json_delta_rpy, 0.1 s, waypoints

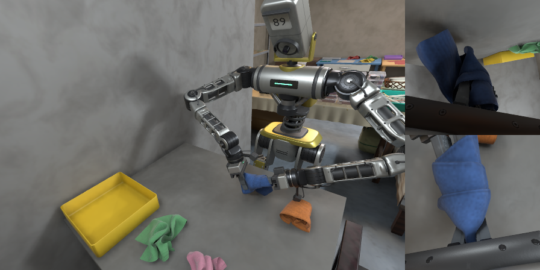R 385 -7 58, -4 36 -93, 93 35 10, 12. L 368 35 87, 36 -87 -34, 90 22 39, 11. Base. Camera 943 330 637, -63 -63 -45, -68 73 -8

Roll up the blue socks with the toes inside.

{"right": {"position": {"x": 0.4, "y": -0.5, "z": -0.6}, "rotation": {"roll": 0.4, "pitch": 0.2, "yaw": -0.4}, "grip": 0.09}, "left": {"position": {"x": -1.4, "y": 3.6, "z": 1.9}, "rotation": {"roll": 0.3, "pitch": -1.3, "yaw": -0.6}}}
